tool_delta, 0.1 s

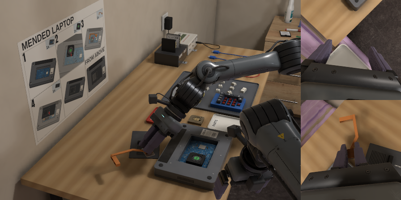R -14 715 961, -62 72 -29, -43 -1 90, 21. L 213 666 721, -11 93 34, 97 3 24, 94. Camera 797, 0 50 87, 100 0 0

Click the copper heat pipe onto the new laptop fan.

R474498469514501487479 L500500500
